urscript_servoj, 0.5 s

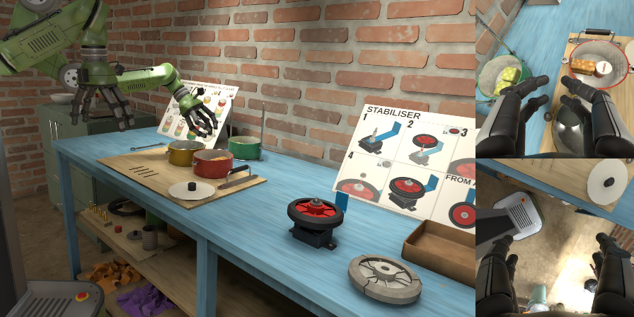R joints -13 -54 96 77 109 162 143, 368 -122 219, 2 4 -100, 93 -38 1, 126, tips 18 -74 147, 18 74 147, -18 74 147, -18 -74 147. L joints 15 -21 66 54 48 -76 57, 618 237 128, 64 -25 -73, -51 -84 -16, 18, tips 18 17 146, 18 -17 146, -18 -17 147, -18 17 146. Torso joints 744. Base. Camera 688 -965 396, 3 95 -29, 100 -2 4
servoj([-0.2252, -0.9379, 1.6806, 1.3453, 1.9108, 2.8350, 2.5027]) # right
rq_move(0) # right
set_thumb([0.018, -0.074, 0.147]) # right
set_index([0.018, 0.074, 0.147]) # right
set_middle([-0.018, 0.074, 0.147]) # right
set_ring([-0.018, -0.074, 0.147]) # right
servoj([0.2640, -0.3712, 1.1539, 0.9452, 0.8421, -1.3264, 0.9991]) # left
rq_move(220) # left
set_thumb([0.018, 0.017, 0.146]) # left
set_index([0.018, -0.017, 0.146]) # left
set_middle([-0.018, -0.017, 0.147]) # left
set_ring([-0.018, 0.017, 0.146]) # left
set_torso([0.744])
set_base([0.000, 0.000, 0.0000])

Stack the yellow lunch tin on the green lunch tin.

servoj([-0.2255, -0.9367, 1.6801, 1.3448, 1.9106, 2.8347, 2.5031]) # right
servoj([0.4120, -0.4149, 1.1879, 0.9353, 1.2088, -1.6899, 0.6736]) # left
set_thumb([0.018, 0.016, 0.146]) # left
set_middle([-0.018, -0.018, 0.147]) # left
set_ring([-0.018, 0.018, 0.147]) # left
set_base([0.000, 0.000, -0.0001])
